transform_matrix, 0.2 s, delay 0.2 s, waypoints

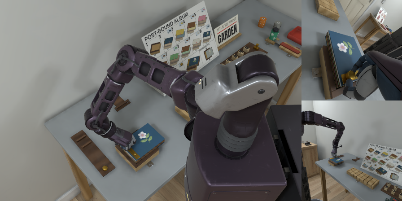R 306 -328 860, 0 0 -100, -99 13 0, 8, tips 14 24 91, 14 54 92, 6 36 62, -8 34 56, -18 33 50. Base. Camera 214 313 1895, -1 -64 -77, -100 2 0
matrix: -0.126 -0.992 -0.002 0.306 -0.992 0.126 0.003 -0.328 -0.002 0.002 -1.000 0.860; gripper: 0.008; thumb: 0.014 0.024 0.091; index: 0.014 0.054 0.092; middle: 0.006 0.036 0.062; ring: -0.008 0.034 0.056; little: -0.018 0.033 0.050
base: 0.000 0.000 0.000

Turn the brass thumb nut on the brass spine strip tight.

matrix: -0.309 -0.951 -0.002 0.308 -0.951 0.309 0.004 -0.328 -0.003 0.003 -1.000 0.860; gripper: 0.000; thumb: 0.015 0.028 0.089; index: 0.016 0.047 0.089; middle: 0.006 0.036 0.059; ring: -0.008 0.034 0.052; little: -0.017 0.033 0.048
base: 0.000 0.000 0.001
